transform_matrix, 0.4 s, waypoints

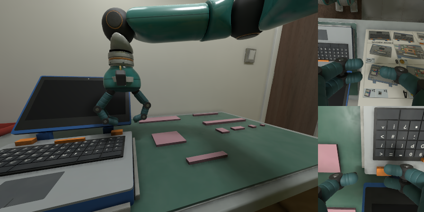R 481 -6 67, 0 -1 -100, -7 100 -1, 39, tips 0 -28 129, 12 27 131, -12 27 131. L 370 342 250, 0 1 -100, 1 100 1, 24, tips 0 22 129, 12 -20 131, -12 -20 130. Base. Camera 188 -24 167, 95 -25 -18, -25 -97 0
right matrix: -0.998 -0.069 0.001 0.481 -0.069 0.998 -0.013 -0.006 0.000 -0.013 -1.000 0.067; gripper: 0.039; thumb: 0.000 -0.028 0.129; index: 0.012 0.027 0.131; middle: -0.012 0.027 0.131
left matrix: -1.000 0.005 -0.001 0.370 0.005 1.000 0.009 0.342 0.001 0.009 -1.000 0.250; gripper: 0.024; thumb: 0.000 0.022 0.129; index: 0.012 -0.020 0.131; middle: -0.012 -0.020 0.130
base: 0.000 0.000 0.000

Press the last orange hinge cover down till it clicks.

right matrix: -0.998 -0.069 0.001 0.445 -0.069 0.998 -0.013 -0.019 0.000 -0.013 -1.000 0.093; gripper: 0.082; thumb: 0.000 -0.054 0.145; index: 0.012 0.050 0.145; middle: -0.012 0.050 0.146
left matrix: -1.000 0.005 -0.001 0.371 0.005 1.000 0.009 0.342 0.001 0.009 -1.000 0.250; middle: -0.012 -0.020 0.131
